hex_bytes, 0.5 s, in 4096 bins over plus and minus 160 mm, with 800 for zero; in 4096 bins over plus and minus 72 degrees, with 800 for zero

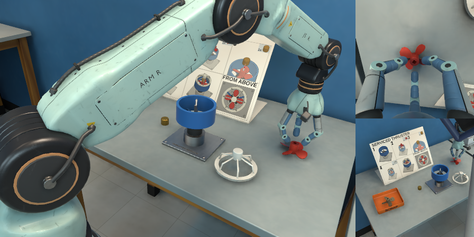R 352 468 708, 1 100 1, -63 0 78, 36, tips 0 -26 146, 23 13 147, -22 13 146. Base. Camera 521, 1 51 86, 100 -2 0

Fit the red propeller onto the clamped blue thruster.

7FA7FA90B800800800BED800800800800800800800800800800800800
